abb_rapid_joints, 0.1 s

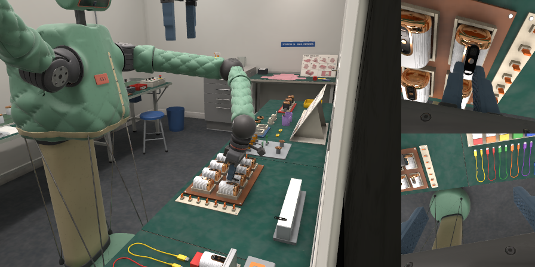R joints -19 132 31 105 129 -85 32, 675 -401 615, 0 0 -100, 0 -100 0, 110. L joints 83 19 -103 93 -85 79 -112, 708 -68 90, -23 2 -97, -8 -100 0, 13. Torso joints 737. Camera 958 -1064 624, -33 89 -33, 94 34 -3
T_ROB_R: MoveAbsJ [-18.8,131.6,30.7,105.2,128.8,-84.8,31.6], vmax, fine, tool0;
T_ROB_R: g_MoveTo 110.0;
T_ROB_L: MoveAbsJ [82.9,19.3,-103.0,92.7,-85.4,79.4,-112.3], vmax, fine, tool0;
T_ROB_L: g_MoveTo 13.0;
Set_torso [737.2];

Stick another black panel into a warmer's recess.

T_ROB_L: MoveAbsJ [82.4,19.5,-103.3,93.4,-86.0,79.0,-111.7], vmax, fine, tool0;
T_ROB_L: g_MoveTo 10.0;
